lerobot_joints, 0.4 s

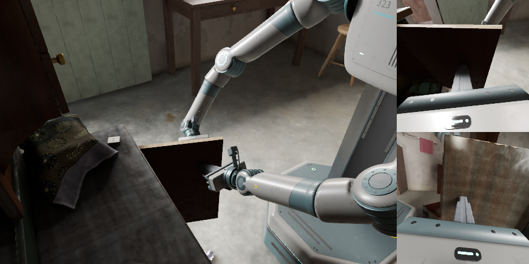R joints 32 41 -93 39 19 82 -151, 509 -301 499, 33 94 0, 94 -33 0, 0. L joints 63 5 -116 75 41 2 25, 531 -250 551, 8 -86 -50, -100 -10 0, 0. Torso joints 567. Camera 894 341 1268, -39 -68 -62, -86 50 0
{"right_j1.pos": 32.3, "right_j2.pos": 41.4, "right_j3.pos": -93.3, "right_j4.pos": 39.3, "right_j5.pos": 19.2, "right_j6.pos": 82.4, "right_j7.pos": -150.9, "right_grip.pos": 0, "left_j1.pos": 62.6, "left_j2.pos": 4.9, "left_j3.pos": -116.0, "left_j4.pos": 75.2, "left_j5.pos": 41.4, "left_j6.pos": 1.9, "left_j7.pos": 24.6, "left_grip.pos": 0, "t1.pos": 567.1}

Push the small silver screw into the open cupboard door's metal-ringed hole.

{"right_j1.pos": 32.6, "right_j2.pos": 41.0, "right_j3.pos": -93.0, "right_j4.pos": 40.9, "right_j5.pos": 19.1, "right_j6.pos": 80.6, "right_j7.pos": -151.1, "right_grip.pos": 0, "left_j1.pos": 62.5, "left_j2.pos": 4.4, "left_j3.pos": -116.0, "left_j4.pos": 74.8, "left_j5.pos": 41.5, "left_j6.pos": 2.0, "left_j7.pos": 24.7, "left_grip.pos": 0, "t1.pos": 566.9}
